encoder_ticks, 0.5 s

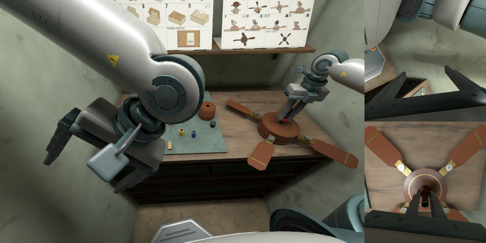R joints 76 84 -71 103 -90 95 37, 477 -588 111, 0 0 -100, -31 -95 0, 28. L joints 130 4 -96 136 -40 101 -79, 276 147 290, 2 71 -70, 30 67 68, 128. Torso joints 715. Base. Camera 132 -19 560, 67 -13 -73, -19 -98 0
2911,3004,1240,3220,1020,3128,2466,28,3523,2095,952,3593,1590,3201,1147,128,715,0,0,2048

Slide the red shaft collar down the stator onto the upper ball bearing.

2884,3008,1227,3224,1008,3087,2466,0,3523,2095,952,3593,1590,3201,1147,128,715,0,0,2048
